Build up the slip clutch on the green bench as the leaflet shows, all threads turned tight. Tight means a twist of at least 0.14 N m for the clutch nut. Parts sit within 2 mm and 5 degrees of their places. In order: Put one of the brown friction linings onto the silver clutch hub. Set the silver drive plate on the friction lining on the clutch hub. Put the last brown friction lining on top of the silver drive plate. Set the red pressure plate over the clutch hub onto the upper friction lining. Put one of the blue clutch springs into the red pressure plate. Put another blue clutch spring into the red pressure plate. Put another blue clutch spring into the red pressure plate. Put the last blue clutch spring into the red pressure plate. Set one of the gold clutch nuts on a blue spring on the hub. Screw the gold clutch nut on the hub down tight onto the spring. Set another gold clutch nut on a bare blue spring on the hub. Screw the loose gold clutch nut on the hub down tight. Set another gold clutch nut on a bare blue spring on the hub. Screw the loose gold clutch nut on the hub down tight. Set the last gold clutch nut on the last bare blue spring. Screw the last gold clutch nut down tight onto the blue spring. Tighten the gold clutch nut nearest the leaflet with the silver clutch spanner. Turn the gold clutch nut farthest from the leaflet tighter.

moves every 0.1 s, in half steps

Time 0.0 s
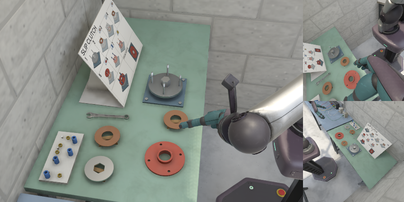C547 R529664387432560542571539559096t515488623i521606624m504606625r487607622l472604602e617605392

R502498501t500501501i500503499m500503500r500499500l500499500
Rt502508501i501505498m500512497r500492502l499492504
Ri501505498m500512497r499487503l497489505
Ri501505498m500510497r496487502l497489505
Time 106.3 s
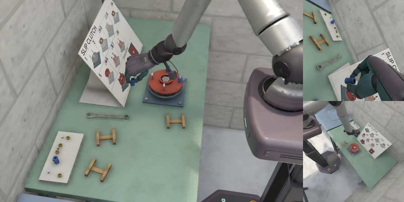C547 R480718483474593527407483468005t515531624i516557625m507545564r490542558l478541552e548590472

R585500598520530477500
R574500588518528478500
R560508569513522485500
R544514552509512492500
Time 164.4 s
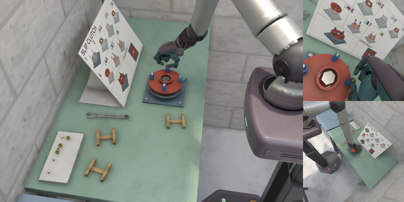C547 R515732518500600500409500542010t515528607i518565608m507543574r490540566l478539559e547600477

R532498470
R545500499
R532500524t500500501
R512500538t499500500
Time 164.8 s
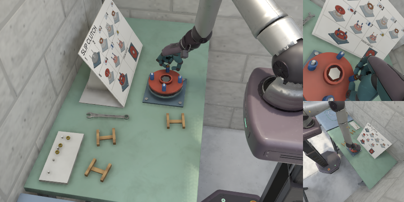C547 R518732516499600500409499541011t518529606i518567608m507543574r490540566l478539559e548598477

R490500541
R470502525i500496500
R460500496i500499500
R470498474
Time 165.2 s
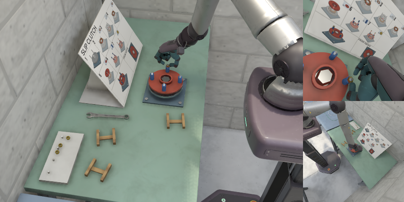C547 R515733521501600500409500543010t515528607i518564608m507543574r490540566l478539559e547600477

R493496459
R513498454t505501500
R532498470t506502499
R545498499t502501500
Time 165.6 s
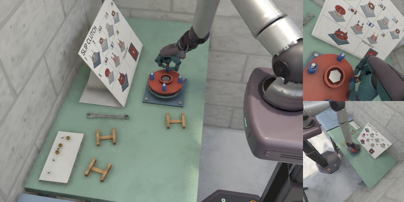C547 R516732515500600501409500542010t518529607i518564608m507543574r490540566l478539559e546599476

R532500524
R512500538t499500500
R490500541
R471500525i500496499
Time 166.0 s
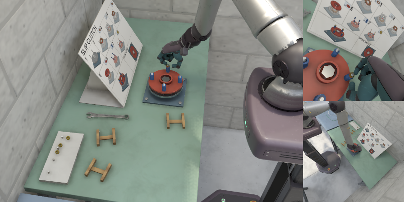C547 R518733521500600500409500542009t518530606i517565608m507543574r490540566l478539559e548600478

R460498496
R470498474
R493498459
R511498457t505502499i500501500
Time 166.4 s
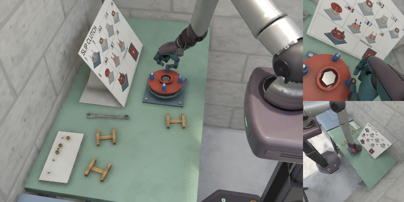C547 R514733517500600500409500542011t515528607i518564608m507543574r490540566l478539559e546600476

R518498480t506503499
R518498508t502501500
R510500518t499500500
hold
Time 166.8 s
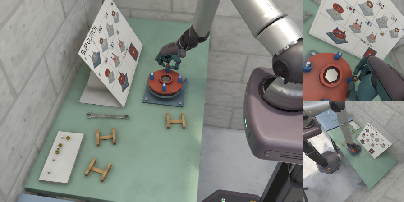C547 R516733518500600500409500542009t518530606i518565608m507543574r490540566l478539559e547599477

R503498503
hold
hold
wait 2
R516498490
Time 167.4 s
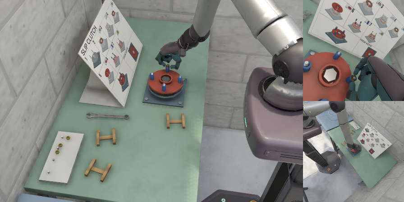C547 R516733518500600500409500542010t517529606i518565608m507543574r490540566l478539559e547599477

R530496487
R525496503
R509498521i500496499
R485500526
